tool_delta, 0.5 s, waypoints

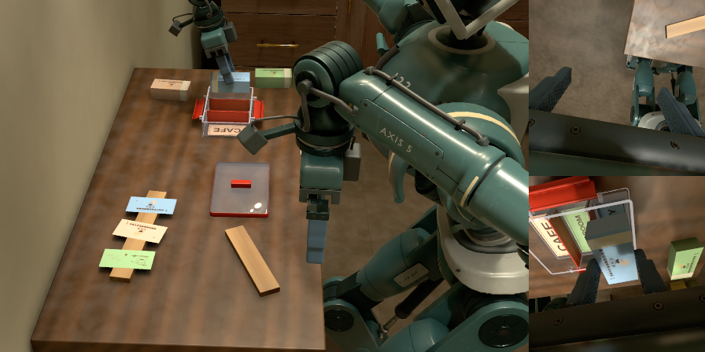R -70 758 1406, 30 95 -2, -1 3 100, 45. L 74 566 664, 0 100 0, 9 0 100, 110. Base. Camera 849, 1 60 80, 100 -1 0

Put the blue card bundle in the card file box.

R501501511500498506497 L500500500 B500500500
